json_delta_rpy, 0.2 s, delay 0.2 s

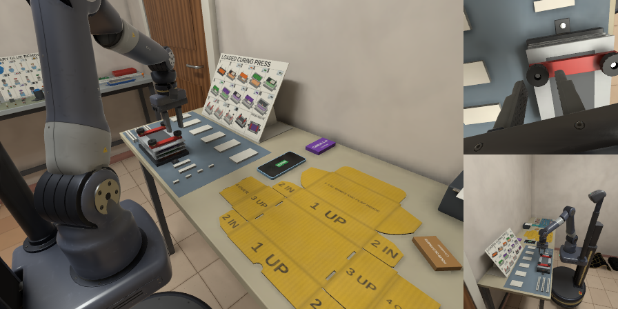R 379 287 104, 0 0 -100, -99 -13 0, 37. Base. Camera 94 -477 445, 48 71 -51, 80 -59 -7

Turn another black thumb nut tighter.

{"arm": {"position": {"x": -8.6, "y": 11.4, "z": 1.2}, "rotation": {"roll": -0.1, "pitch": 0.0, "yaw": 24.7}}}
